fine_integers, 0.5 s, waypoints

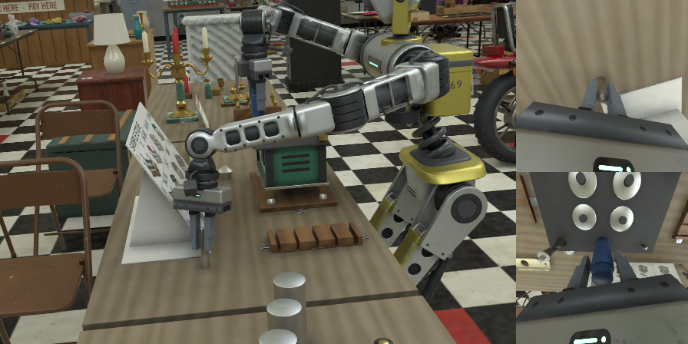R 421 -3 246, 0 0 -100, -26 97 0, 43. L 592 408 53, 9 16 -98, 87 -50 0, 18. Base. Camera 575 1597 596, -9 -94 -32, -99 11 -6
42137,-327,24642,-4114,31121,-12,4325,59178,40812,5258,-26274,-15237,-2367,1835,0,0,0

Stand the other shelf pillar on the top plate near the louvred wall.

42200,-329,29700,-4100,31106,48,4325,58051,38356,9813,-26401,-15157,-2222,49,27,0,0
